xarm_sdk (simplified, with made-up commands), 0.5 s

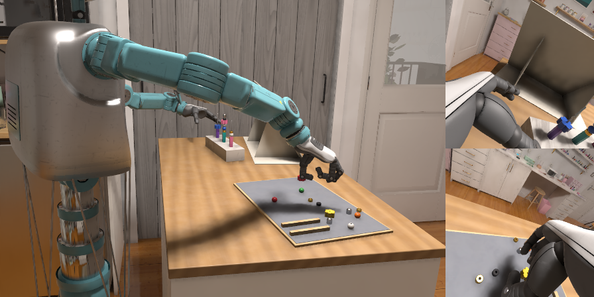R 480 -566 80, 14 10 -99, 57 -82 0, 20, tips 17 23 106, 17 71 107, 6 44 74. L 635 194 94, -8 -92 -37, -99 4 12, 96, tips 15 12 123, 21 -106 124, 4 -106 125. Base. Camera -360 -1256 463, 57 77 -27, 81 -59 2
right.set_servo_cartesian([480.3, -566.5, 80.0, -179.8, -9.8, 34.8])
right.set_gripper_position(174)
right.move_thumb(17.0, 22.6, 106.0)
right.move_index(17.1, 70.8, 107.4)
right.move_middle(6.1, 43.7, 73.8)
left.set_servo_cartesian([635.2, 193.6, 94.3, 161.9, -67.0, -75.6])
left.set_gripper_position(850)
left.move_thumb(15.2, 12.0, 123.1)
left.move_index(21.2, -105.6, 124.2)
left.move_middle(4.1, -106.2, 125.3)
base.move(0.0, 0.0, 0.0)

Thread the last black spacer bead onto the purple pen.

right.set_servo_cartesian([478.6, -572.1, 39.1, -179.8, -9.9, 33.9])
right.set_gripper_position(177)
right.move_thumb(16.9, 22.5, 106.0)
right.move_middle(6.1, 43.7, 74.0)
left.set_servo_cartesian([635.0, 193.5, 94.4, 161.9, -67.0, -75.7])
left.move_thumb(15.1, 11.9, 123.1)
base.move(-0.3, -0.1, 0.0)
